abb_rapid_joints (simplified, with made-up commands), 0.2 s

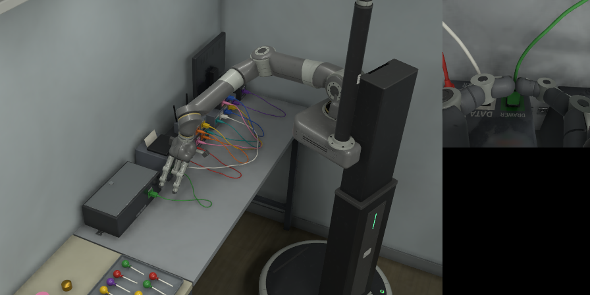R joints 3 96 75 95 -130 84 -43, 488 423 46, 12 9 -99, -42 91 3, 0, tips 0 -14 158, 30 108 169, 0 9 160, -30 107 170. Torso joints 893. Base. Camera -971 1521 1523, 60 -54 -60, -66 -75 1
MoveAbsJ [3.1,96.4,74.6,95.2,-129.7,84.0,-42.6], v10, fine, tool0;
g_MoveTo 0.0;
Set_thumb [0.0,-14.0,158.0];
Set_index [30.3,108.0,169.2];
Set_middle [0.0,8.5,159.9];
Set_ring [-30.3,107.3,169.7];
Set_torso [892.5];
Set_base [0.0,0.0,0.0];

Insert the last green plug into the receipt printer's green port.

MoveAbsJ [3.7,97.0,75.0,94.9,-129.4,83.0,-43.1], v20, fine, tool0;
Set_thumb [0.0,-10.5,155.8];
Set_index [30.3,108.2,169.2];
Set_middle [0.0,5.2,158.3];
Set_ring [-30.3,106.9,169.3];
Set_base [0.1,0.0,0.0];
